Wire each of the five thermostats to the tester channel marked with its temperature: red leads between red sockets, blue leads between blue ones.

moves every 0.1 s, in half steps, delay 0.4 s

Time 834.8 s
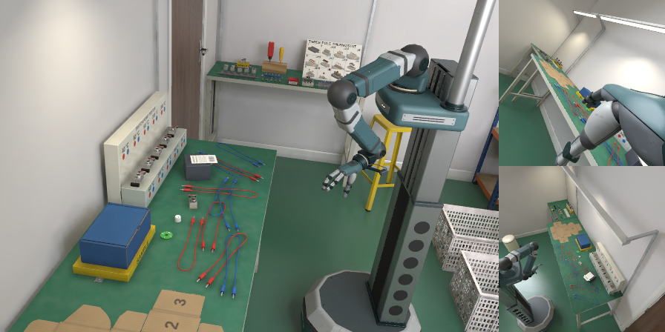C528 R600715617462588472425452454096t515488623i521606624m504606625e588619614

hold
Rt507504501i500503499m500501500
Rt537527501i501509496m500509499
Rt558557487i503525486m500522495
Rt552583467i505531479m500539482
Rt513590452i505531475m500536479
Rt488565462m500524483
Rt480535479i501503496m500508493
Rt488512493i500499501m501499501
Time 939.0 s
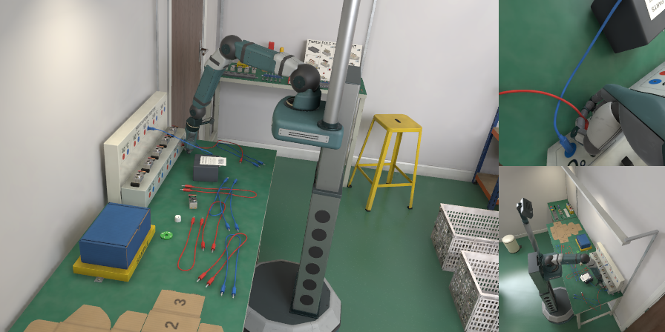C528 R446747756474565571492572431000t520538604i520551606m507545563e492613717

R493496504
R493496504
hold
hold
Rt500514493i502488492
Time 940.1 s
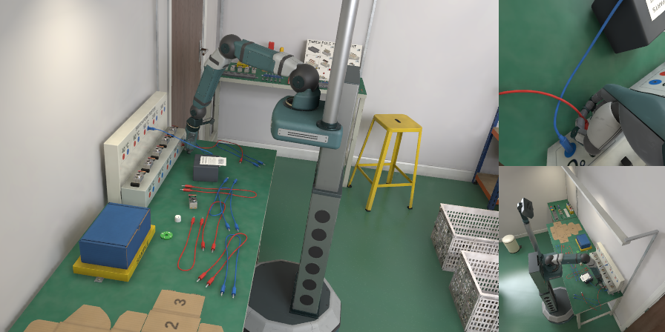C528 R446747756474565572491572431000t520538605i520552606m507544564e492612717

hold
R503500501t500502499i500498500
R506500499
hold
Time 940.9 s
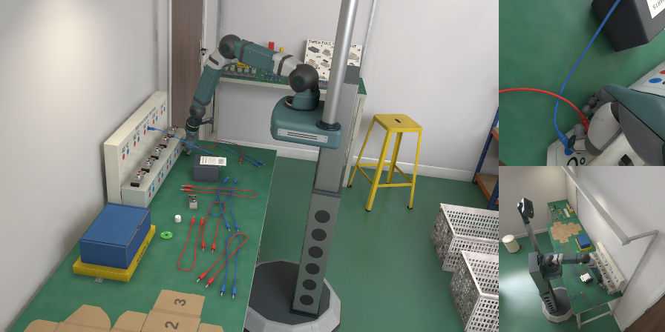C528 R446747756474565572491572432014t517527606i517567608m506543574e492612718

R504500500506494506500
R508502497511490510500
R506500499510492508500
hold
hold
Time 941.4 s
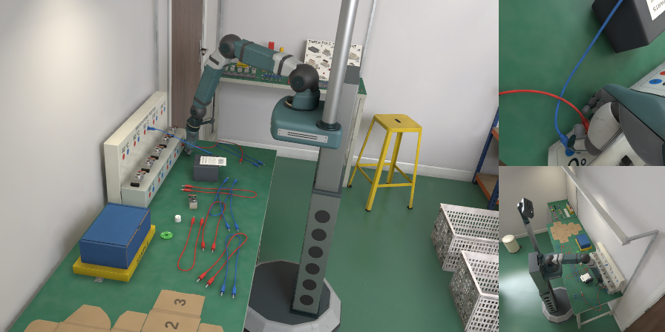C528 R446747756473564572491573432013t517527606i517567608m506543574e492612718

hold
Rt500504500i500495500
hold
hold
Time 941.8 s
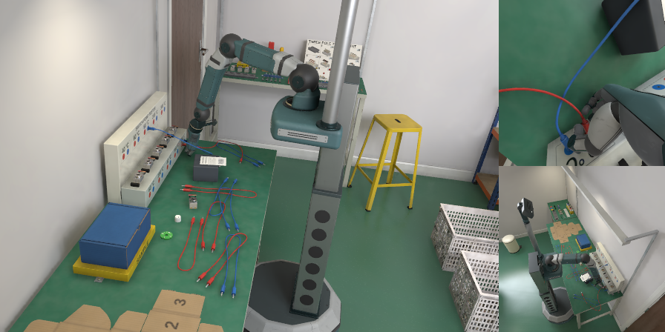C528 R447747756467559574491576435013t517527606i517567608m506543574e492611718

Rt500503500i501495500
Ri501495500
Rt500498500i501495500
Rt500496500i500495500
Ri500495500
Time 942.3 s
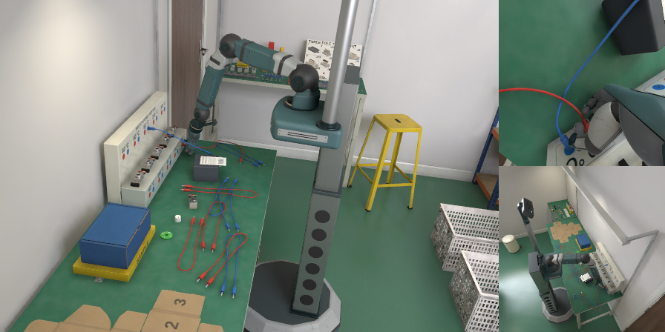C528 R447747756467559574491575435008t517530606i518562608m506543574e492611718

Ri500495500
Rt500501500i500499499
Rt501506498i501496497m500500499
Rt501512496i502491494m500500497
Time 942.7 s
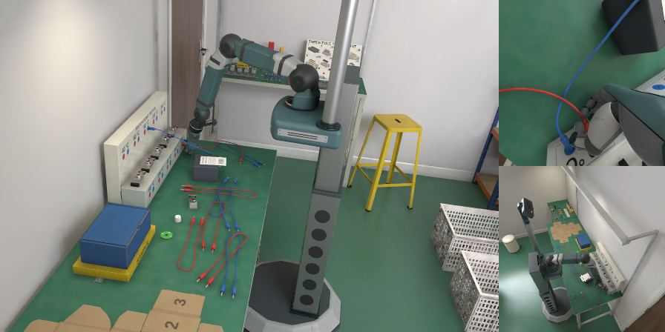C528 R447747756467559574491575435005t517530606i519557608m506543574e492611718

Rt502516493i503486491
Rt502515493i503486491m500500497
R502500499t502514493i503486492m500500497
Rt501514493m500500497
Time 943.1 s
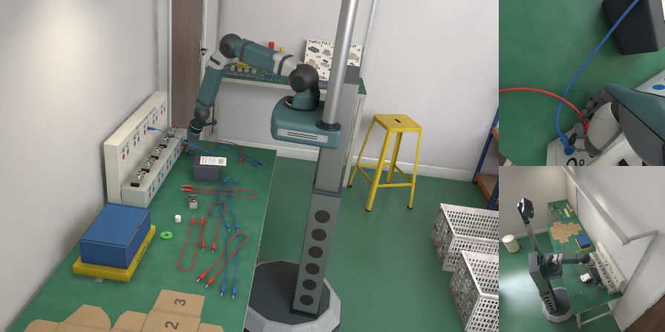C528 R447747756467559574491575435004t518530606i519554607m506543574e492611718

R497500499t501515492i503486491m500500497
R489498502500498500500t501516492i503485490m500500497
R483498503m500500497
R478496506m500500497
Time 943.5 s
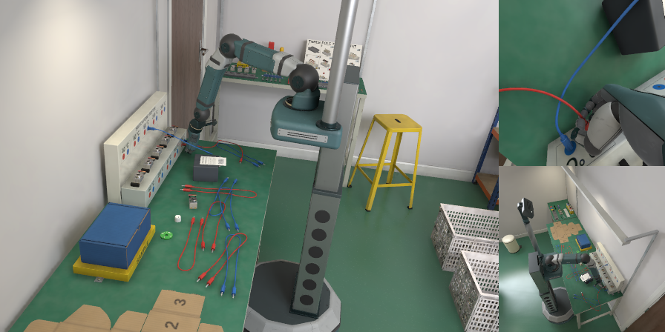C528 R447747756467559574491575435000t519537604i520550606m506543570e492611718

R477494509m500500497
R477494509
Rm500501498
hold
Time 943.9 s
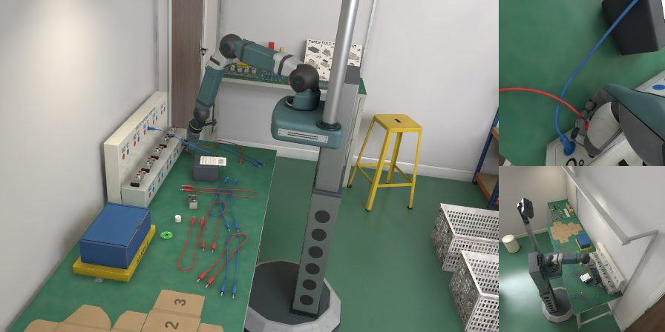C528 R447747756467560573491575435000t519537605i520549606m506544567e492612718

hold
R476498510
R472498512
R473498514
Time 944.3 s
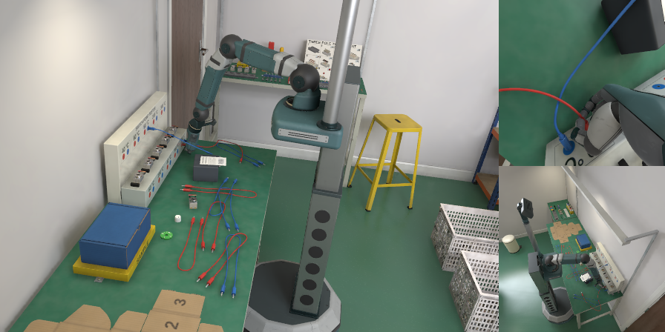C528 R446747756467560573491575435000t519537604i520549606m506544563e492612718

hold
hold
hold
hold
R486496508
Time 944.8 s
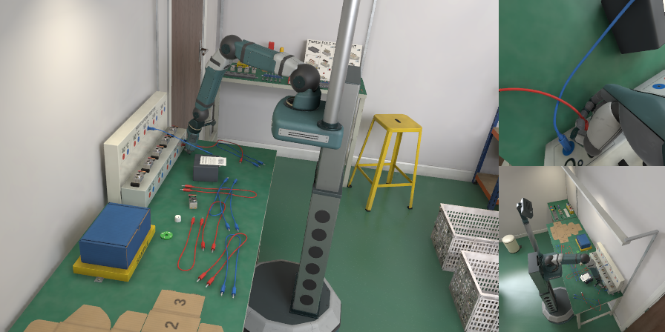C528 R446747756467560573491575435000t519536604i520549605m506545563e492613717

R498496504
R499496503
Rt501517492i503486490
Rt501518490
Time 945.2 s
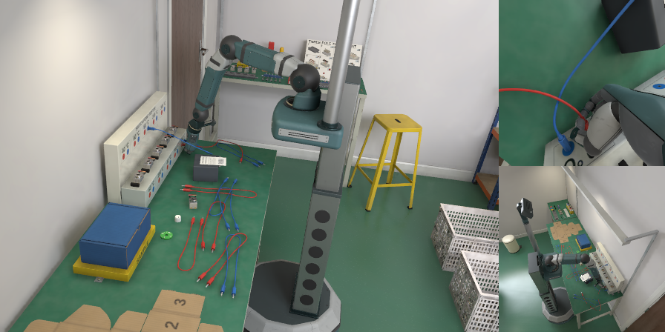C528 R446747756467560573491575435000t520536604i520548605m506545563e492613717

Ri503485489
R493496504
R494496506
Ri503486489
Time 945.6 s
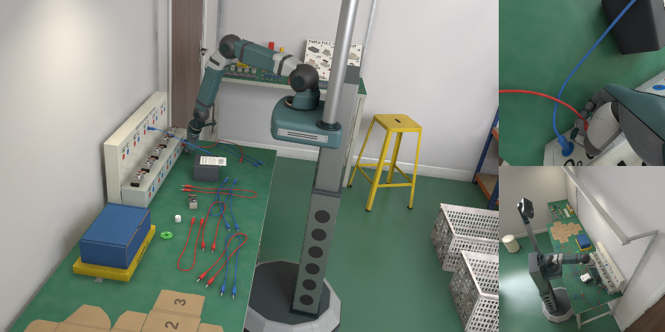C528 R446747755466559573491575435000t519536605i520548606m506545563e492612717

Rt500512494i502493494m500500502
Rt499501500i499507499m500500504
Rt498492502i498517501m500500507
R494496501t498490503i498518502m500499505
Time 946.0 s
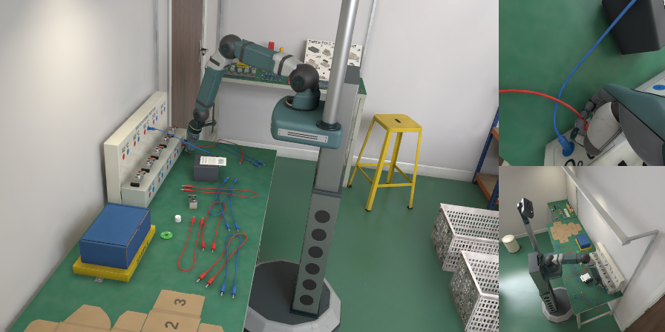C528 R446747756466559573491575435000t519536605i520548606m506545563e492612717

Rt498489503i498515502m500500503
Rt499494500i499505501m500500505
Rt500499499m500500505
R501500502t500502498i500498500
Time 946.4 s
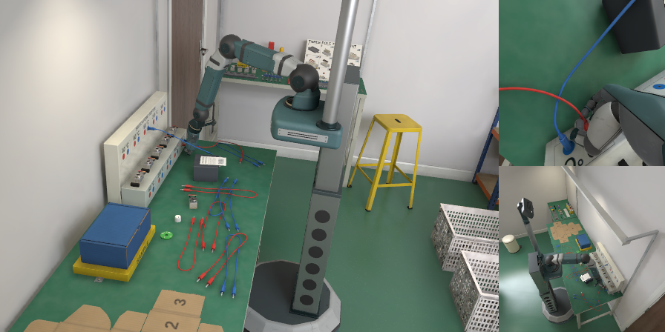C528 R446747756466559573491576435004t519533606i519559606m506544568e492612718

R504500500
R506500499
R506500499
hold
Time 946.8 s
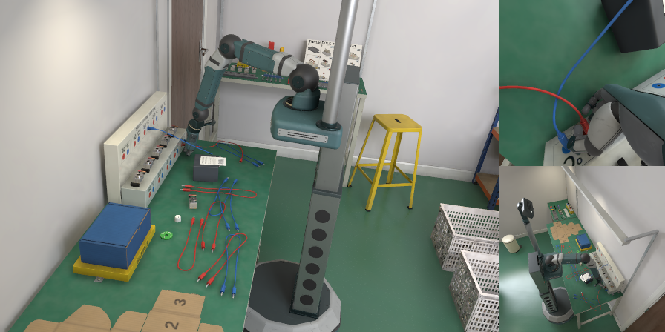C528 R445747756466559573491576435015t517526607i517567608m506544574e492612717

hold
hold
R502498499506494506500
R503498498512488509500
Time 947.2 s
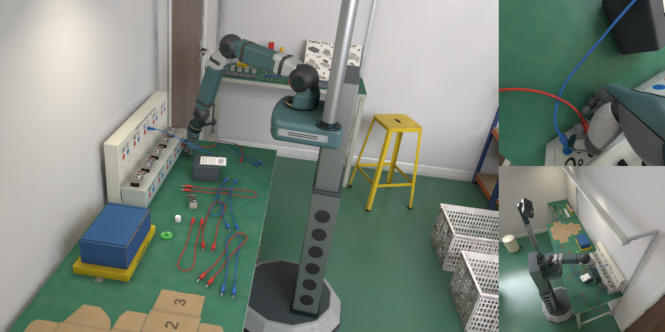C528 R446747756466559573491576435013t517527606i517567608m506544574e492611718

R505498497510490508500
hold
hold
hold
Rt500504500i500495500
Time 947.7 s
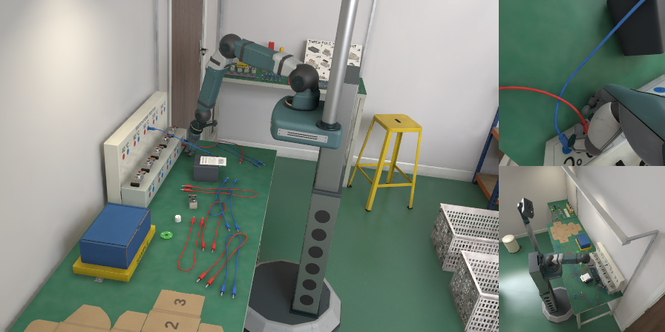C528 R447746756462555574491578438013t517527606i517566608m506544574e492611718

hold
Ri501495500
Rt500502500i501495500
Rt500502500i501495500
Rt500502500i500495500
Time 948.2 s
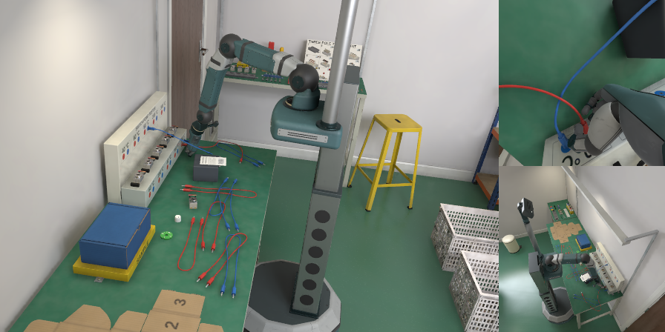C528 R447746755460553575491579439012t517528606i517566608m506544574e492611718

Rt500503500i500495500
Rt500503500i500495500
Rt500503500i501495500
Rt500503500
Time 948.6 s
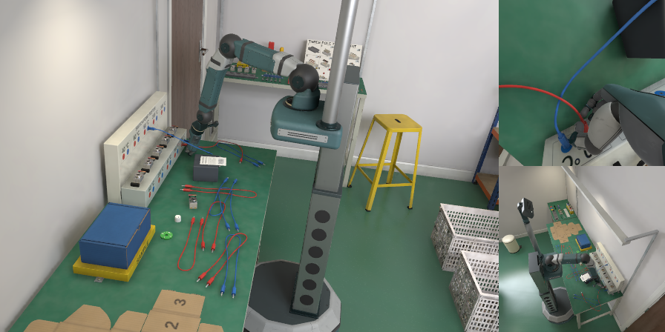C528 R447746755460553575491579439005t517532606i519559608m506544574e492611718

Rt500499500i500499500
Rt501506496i501493495m500500498
Rt502513492i503487491m500500497
Rt502518489i504483487
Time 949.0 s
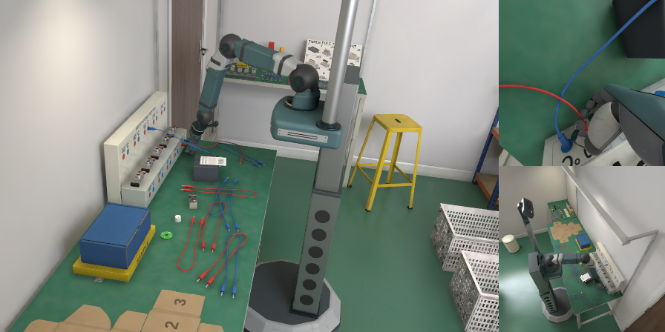C528 R447746755460553575491579439000t517535606i519554608m507544574e492611718

R500498500i503485489m500500497
Rm500500497
Rt502516491i503485490m500500497
Ri503485489m500500497
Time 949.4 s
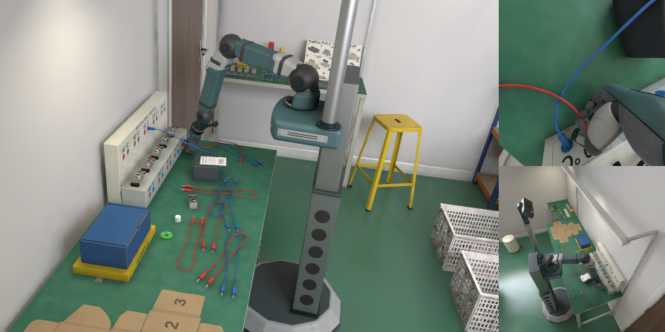C528 R447746756460553575491579439000t518537605i519551607m507544572e492611718

Rm500500497
hold
R492500503t502517491i503484489m500500497
R484498505500498500500
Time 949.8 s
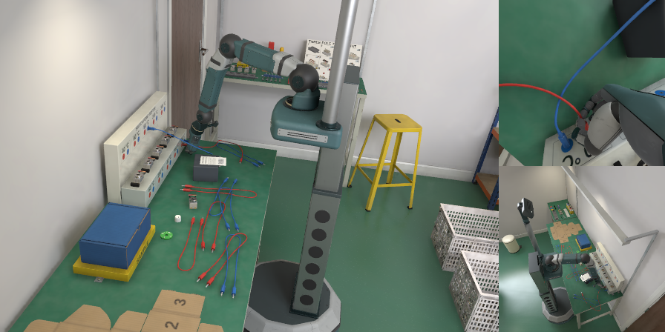C528 R447746756460553575491579439000t518537605i520551607m507544569e492611718

R476496508
R470496509m500501498
R470494509
hold
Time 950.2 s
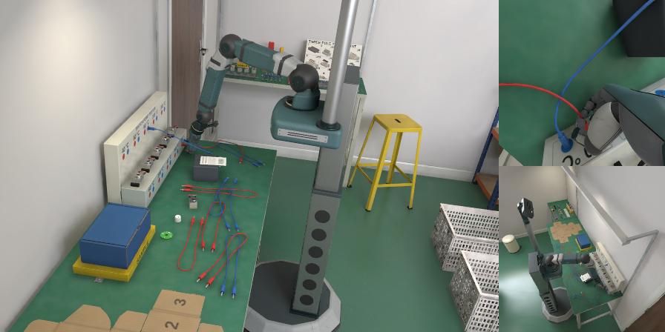C528 R446747756460553574491579439000t518537605i520551607m507544566e492611718

hold
hold
R489496505
R499498503
